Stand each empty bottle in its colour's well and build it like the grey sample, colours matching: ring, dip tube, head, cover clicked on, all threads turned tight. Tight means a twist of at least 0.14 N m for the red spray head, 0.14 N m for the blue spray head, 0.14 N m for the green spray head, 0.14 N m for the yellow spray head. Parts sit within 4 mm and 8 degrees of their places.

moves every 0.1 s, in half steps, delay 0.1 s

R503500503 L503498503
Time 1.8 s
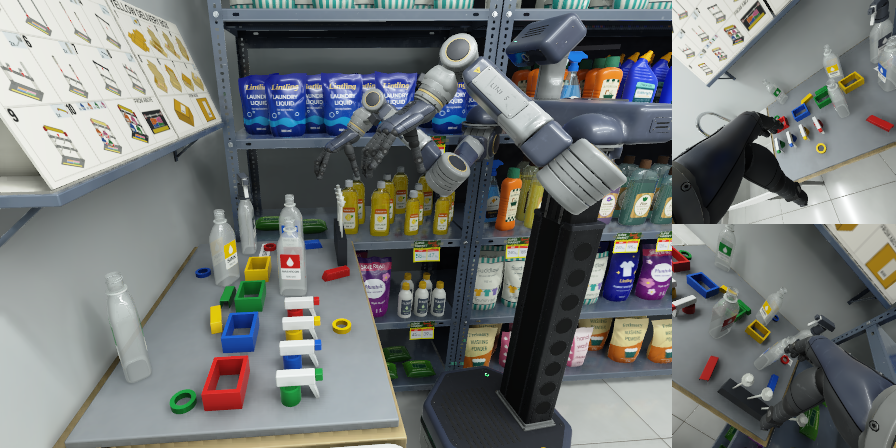C521 R500566521500600500402500483096t515488623i521606624m504606625r487607622l472604602e575559493 L528542434500600500599500517096t515512623i521394624m504394625r487393622l472396602e594536389

hold
L501500503
Re502498501 Le501498498
hold
Re504494500 Le502496496
Re504494500 Le502494496
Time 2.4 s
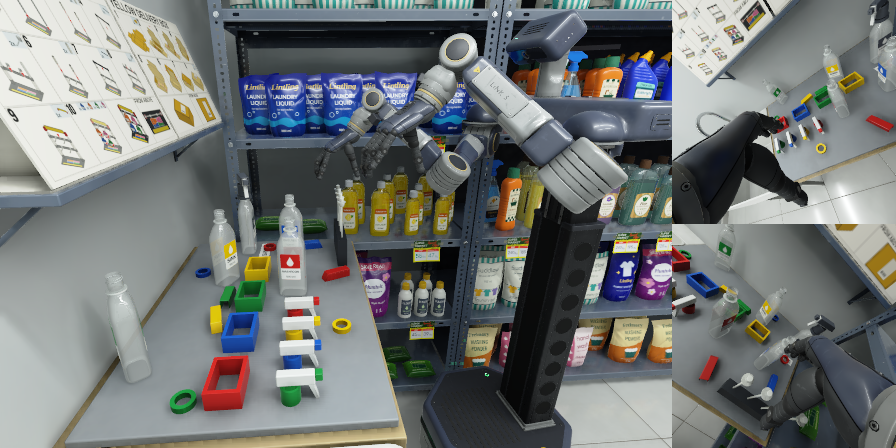C521 R500565521500600500402500483096t515488623i521606624m504606625r487607622l472604602e575559493 L528542434500600500599500517096t515512623i521394624m504394625r487393622l472396602e595535388

Re506492501 Le502492494
R501502503e506492501 Le502494494
Re508490501 L503500503e504492495
Re508490501 Le504490495
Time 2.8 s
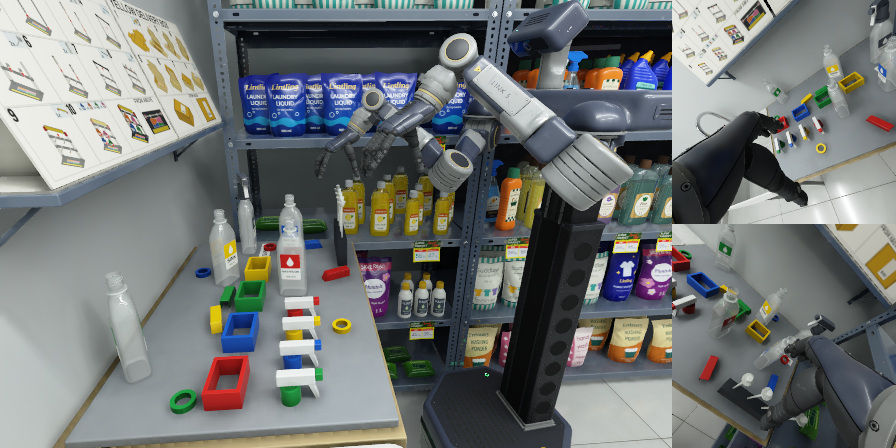C521 R500566521500600500402500483096t515488623i521606624m504606625r487607622l472604602e577557493 L528542434500600500598500517096t515512623i521394624m504394625r487393622l472396602e595533387

Re511488500 Le506488496
Re511486500 Le506488496
Re510486502 Le506488496
Re511488505 Le506488496
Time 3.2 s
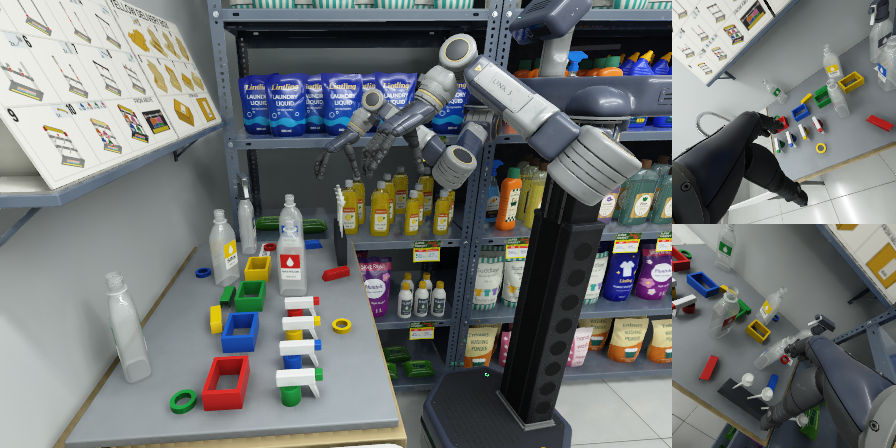C521 R500566521500600500402500482096t515488623i521606624m504606625r487607622l472604602e579554493 L528542434500600500598500517096t515512623i521394624m504394625r487393622l472396602e597531386

Re512486503 Le508486497
Re512484503 Le508486497
Re511484505 Le507488499
Re513484506 Le507486499
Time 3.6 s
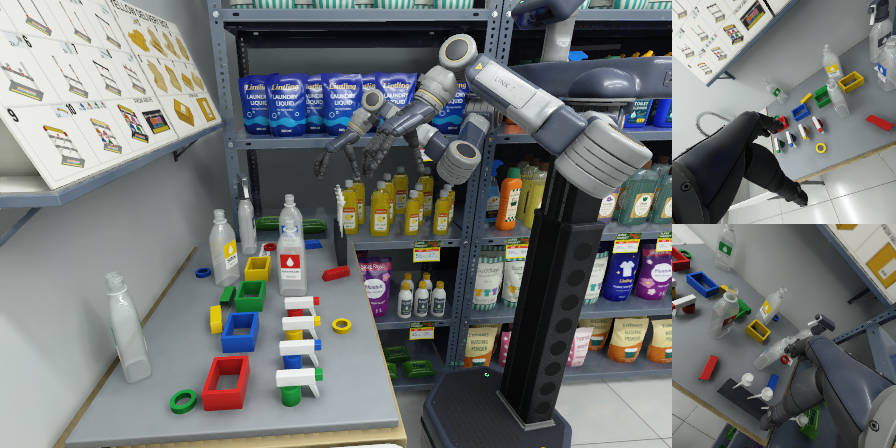C521 R500566521500600500402500482096t515488623i521606624m504606625r487607622l472604602e582551493 L528542434500600500599500517096t515512623i521394624m504394625r487393622l472396602e599528385

Re513482506 Le510484498
Re513482506 Le509484499
Re513482506 Le509486499
Re513482506 Le509484499
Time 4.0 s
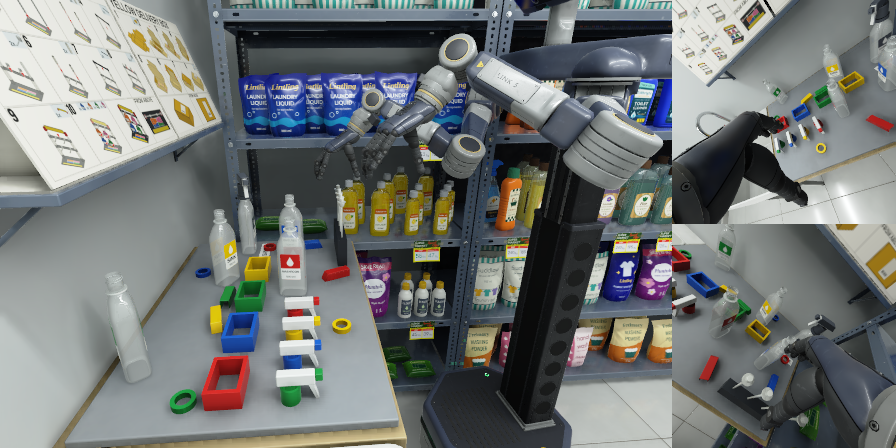C521 R500566521500600500402500482096t515488623i521606624m504606625r487607622l472604602e585547494 L528542434500600500598500517096t515512623i521394624m504394625r487393622l472396602e601524385

Re512480507 Le509484499
Re512478507 Le510484502
Re512478507 L503498503e510482502
Re510482507 Le508484501
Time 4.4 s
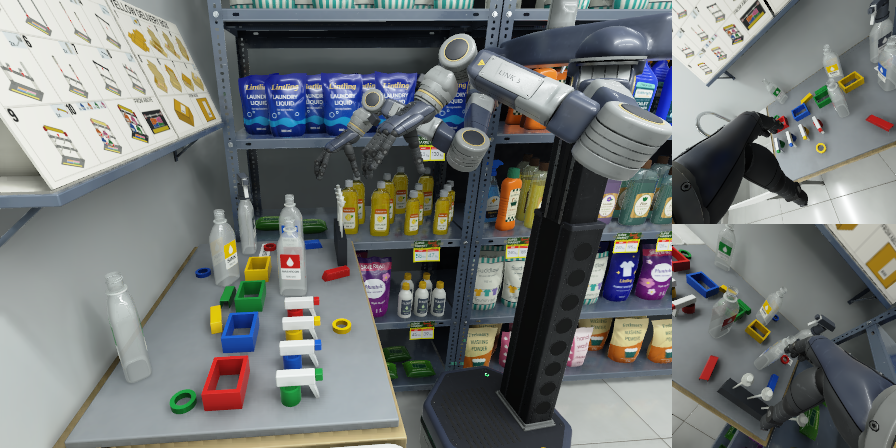C521 R500566521500600500402500483096t515488623i521606624m504606625r487607622l472604602e588542496 L528542434500600500598500517096t515512623i521394624m504394625r487393622l472396602e603521384

Re507484505 Le506488501
R503498503e505486504 Le504490502
Re503488503 Le504490502
Re502492505 Le502492501
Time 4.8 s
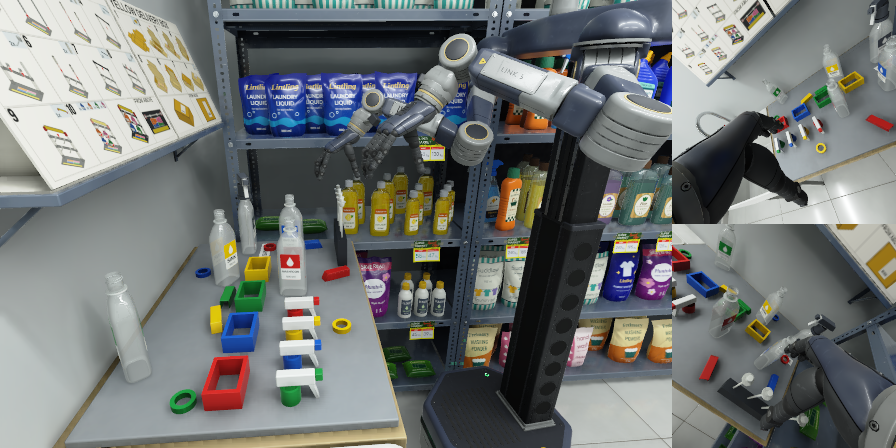C521 R500566521500600500402500483096t515488623i521606624m504606625r487607622l472604602e590539497 L528542434500600500598500517096t515512623i521394624m504394625r487393622l472396602e605518385

L503496503
Re499494502 Le499496502
hold
hold
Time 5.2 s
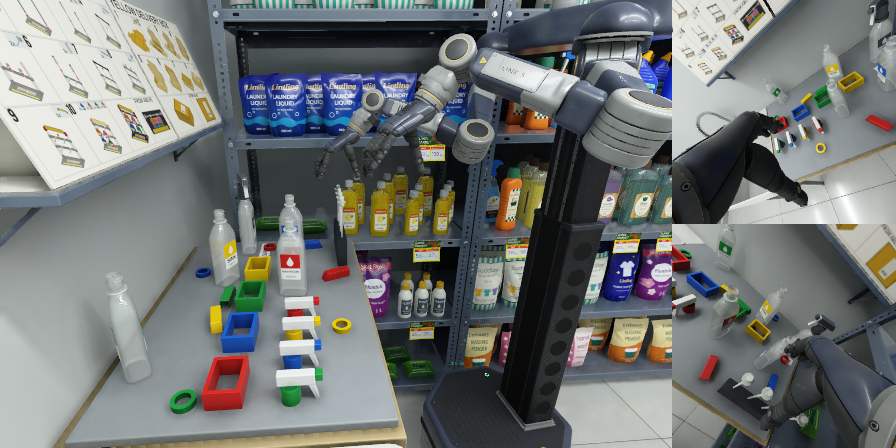C521 R500566521500600500402500483096t515488623i521606624m504606625r487607622l472604602e591538497 L528542434500600500598500517096t515512623i521394624m504394625r487393622l472396602e606517385

hold
hold
B501501499
B505507495
B510515489
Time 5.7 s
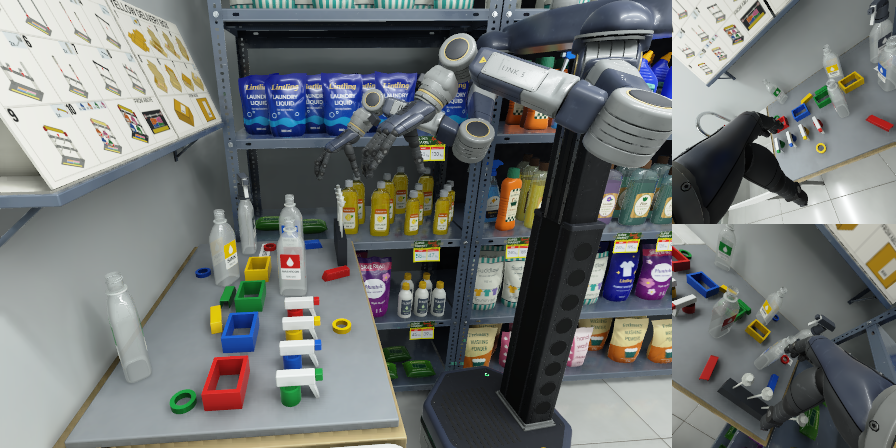C521 R500566521500600500402500483096t515488623i521606624m504606625r487607622l472604602e591537497 L528542434500600500599500517096t515512623i521394624m504394625r487393622l472396602e606516385

R499498497 B516522483
B522529477
B527536472
B531542468
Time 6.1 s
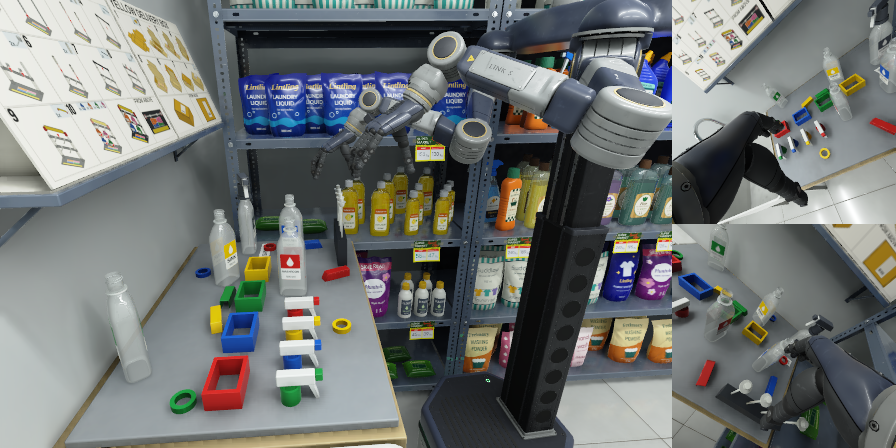C521 R496565519500600500401500487096t515488623i521606624m504606625r487607622l472604602e586537490 L520542431500600500599500512096t515512623i521394624m504394625r487393622l472396602e595516377

B534547465
B537550461
B540552459
B541553458
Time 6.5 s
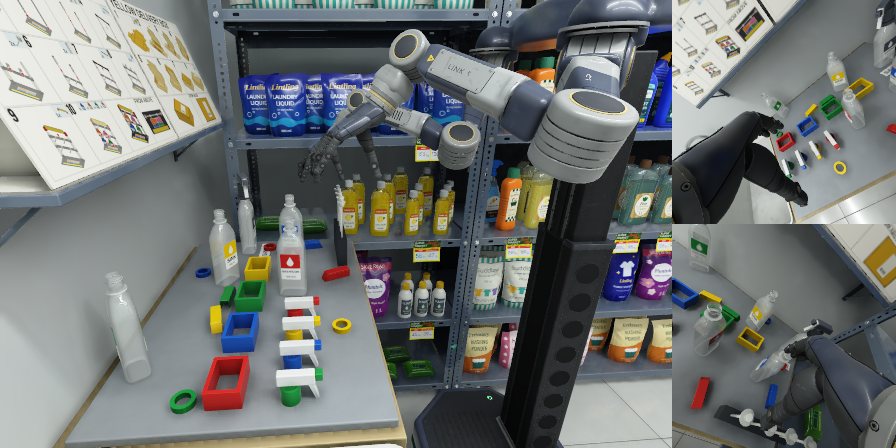C521 R486565512500600500400500498096t515488623i521606624m504606625r487607622l472604602e573537475 L501542422500600500600500502096t515512623i521394624m504394625r487393622l472396602e570516361

B541554458
B540553458
L503498503 B539551460
B536548463
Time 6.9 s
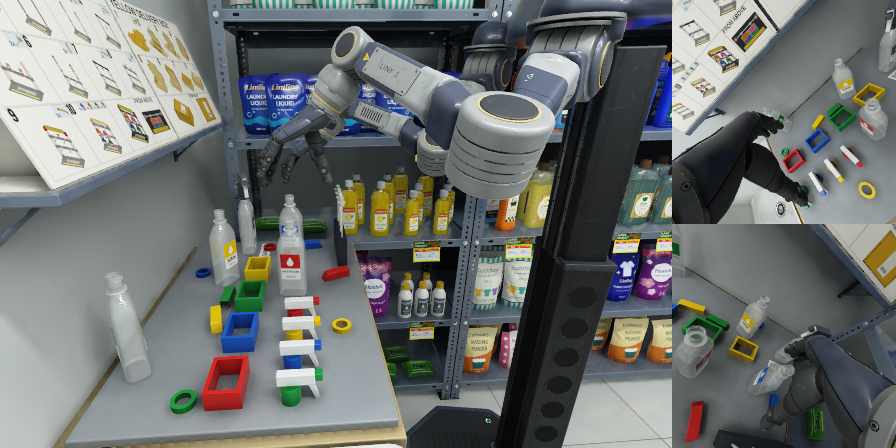C521 R474566507500600500401500511096t515488623i521606624m504606625r487607622l472604602e555537459 L477542415500600500599500489096t515512623i521394624m504394625r487393622l472396602e538516346

B533544466
B529539470
B524533474
B519526480
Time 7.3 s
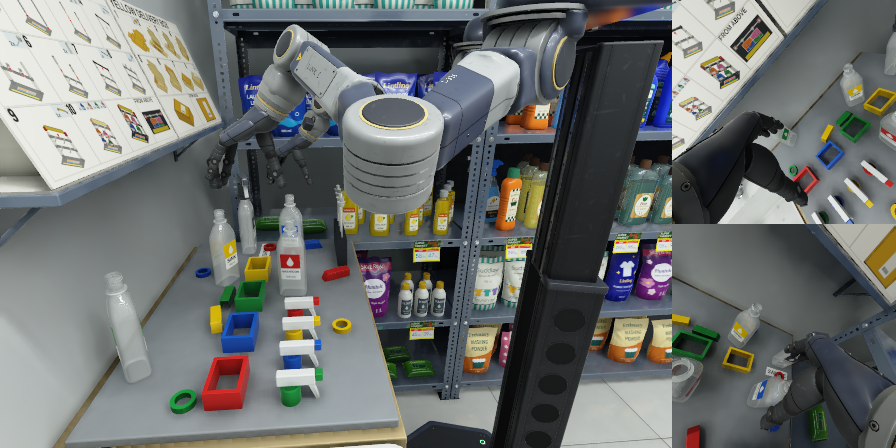C521 R463565503500600500402500521096t515488623i521606624m504606625r487607622l472604602e539537447 L456542412500600500598500478096t515512623i521394624m504394625r487393622l472396602e510516337

B514519485
B508511491
hold
hold
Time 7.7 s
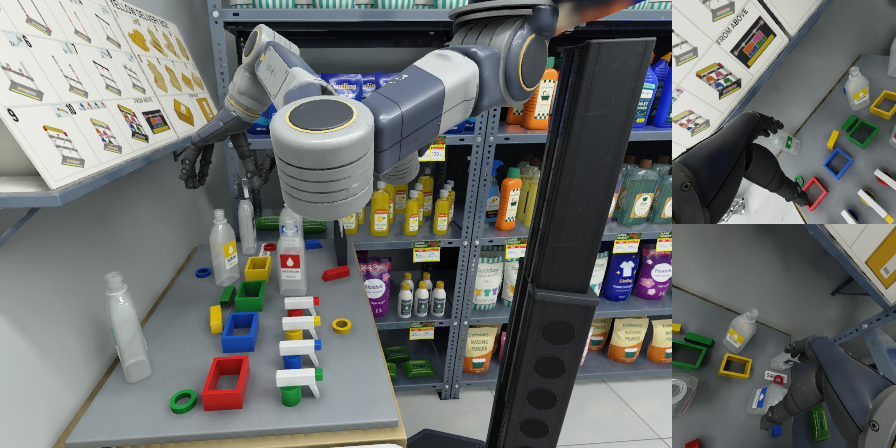C521 R459566502500600500404500526096t515488623i521606624m504606625r487607622l472604602e532537442 L447542412500600500596500474096t515512623i521394624m504394625r487393622l472396602e497516334

hold
hold
hold
hold
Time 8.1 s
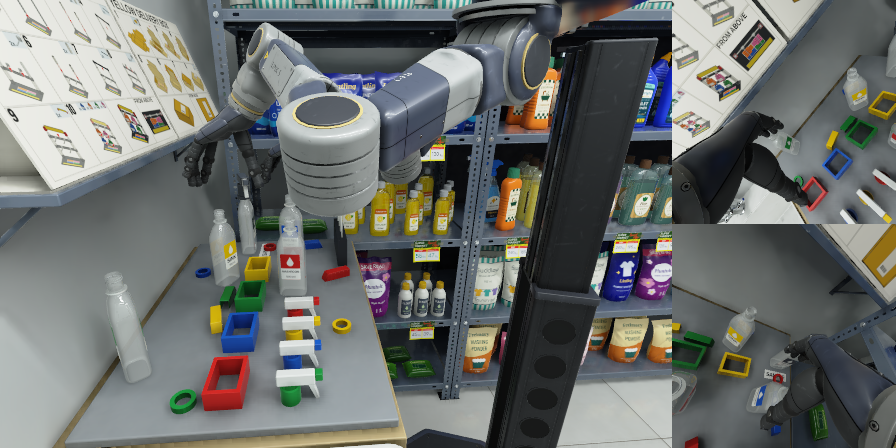C521 R460565503500600500404500526096t515488623i521606624m504606625r487607622l472604602e532537443 L449542413500600500596500473096t515512623i521394624m504394625r487393622l472396602e497516334

R502500501 L500500500
Ri501500500r500487501l500497502
Ri502500500m501500500r500460494l502476507
Ri502500500m502500500r502439468l506444494
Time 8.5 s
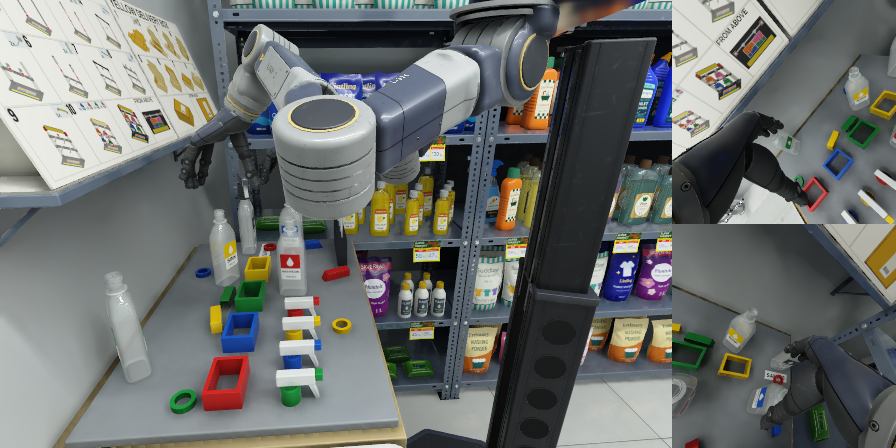C521 R459566503500600500403500526096t515488623i521606624m504606625r487604622l472604603e532537442 L447542412500600500596500474096t515512623i521394624m504394625r487393622l472396602e497516334

Rm502500500r503450451l507440465
Rr502476457l504463454
Rr501495479l501492467
Rl500501486
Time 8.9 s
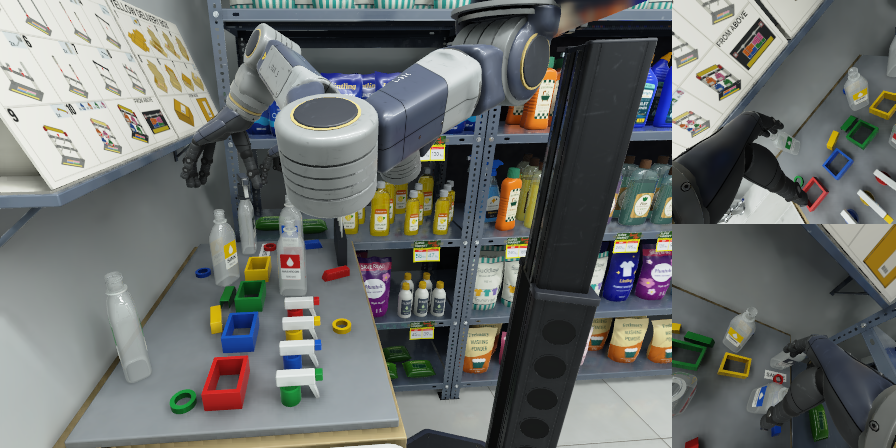C521 R460565503500600500404500526096t515488623i523606624m506606625r490540577l479538575e532537442 L448542412500600500596500474096t515512623i521394624m504394625r487393622l472396602e497516334

R502498501t500501501i500497501m500498500r500501494l501501494
R493500497t500510501i500487501m500490500r500501495
R478504491500496500500t500512501i500486501m500488500
R459512478500494500500t500515501i501489500m500488500 L504498502
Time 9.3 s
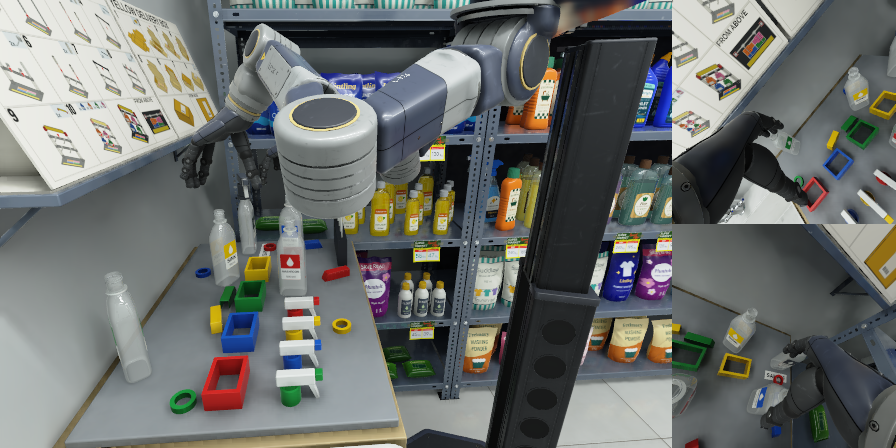C521 R458566502500600500403500526095t515491624i523600626m506603625r490540567l479539560e532537442 L448542412500600500596500474096t515512623i521394624m504394625r487393622l472396602e497516334

R440518468500494500500t500513500i501490500m500488500
R426518459500492500500t500513500i500489500m500488500
R416512457499490502500t500513500i500489500m500488500
R411504459499490502500t500501500i500499500m500496500e463466521
